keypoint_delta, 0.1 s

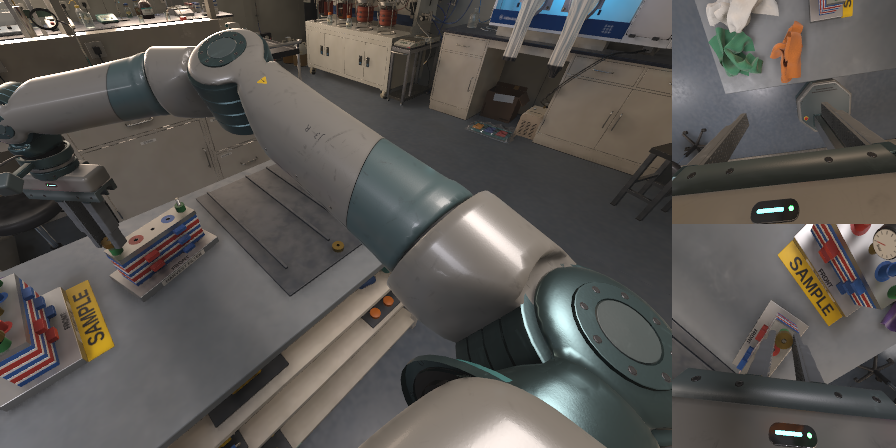R -457 429 418, 0 100 0, -100 0 8, 29. L -500 191 -102, 1 100 0, 73 -1 69, 128. Base. Head -43 42. Camera 571, 0 67 74, 100 0 0

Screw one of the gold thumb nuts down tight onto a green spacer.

R500501500479500482522500519 L500500500 B500500500 E501500
